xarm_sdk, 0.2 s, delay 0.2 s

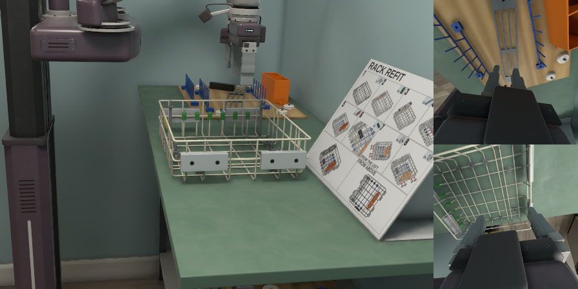R 363 -299 226, 0 0 -100, 0 -100 0, 94. L 488 337 141, -1 -1 -100, 83 -56 -1, 29. Base. Camera 70 -1498 459, 19 93 -31, 98 -18 4
right.set_servo_cartesian([362.9, -298.7, 226.0, -180.0, 0.0, 0.0])
right.set_gripper_position(850)
left.set_servo_cartesian([488.5, 336.7, 140.9, -179.6, 0.7, 56.2])
left.set_gripper_position(261)
base.move(0.0, 0.0, 0.0)

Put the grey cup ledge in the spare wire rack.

right.set_servo_cartesian([363.3, -298.3, 225.9, -180.0, 0.0, 0.0])
left.set_servo_cartesian([505.6, 367.8, 100.2, -179.9, 0.4, 73.7])
base.move(0.1, 0.0, 0.0)
